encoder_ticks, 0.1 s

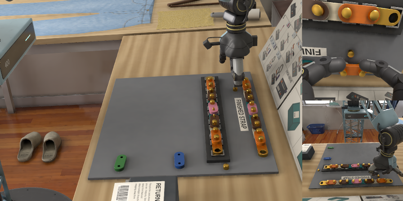R joints 10 60 32 81 -33 48 -63, 835 142 805, -1 6 -100, -5 100 7, 23, tips 0 -24 158, 30 124 157, 0 22 160, -30 125 157. Torso joints 495. Camera 714 -1305 1512, -10 88 -47, 99 6 -9
2165,2733,2413,2965,1677,2597,1337,23,0,-24,158,30,124,157,0,22,160,-30,125,157,495

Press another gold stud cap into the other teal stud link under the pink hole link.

2163,2742,2409,2964,1674,2589,1336,23,0,-24,158,30,125,157,0,22,160,-30,125,157,495
